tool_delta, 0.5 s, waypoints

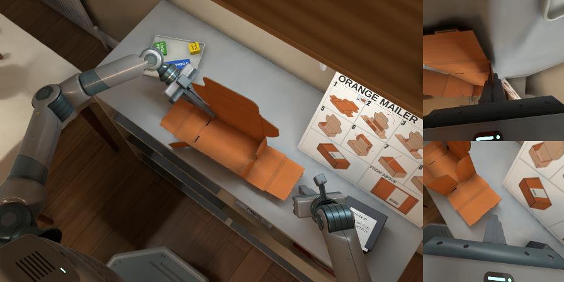R 161 1223 349, -16 83 53, 99 12 11, 0. L -105 1222 616, 70 51 -50, 58 0 81, 2. Base. Camera 1263, -8 92 39, 100 9 0

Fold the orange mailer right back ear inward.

R500500500500500500501 L498500499499497500498 B500500500
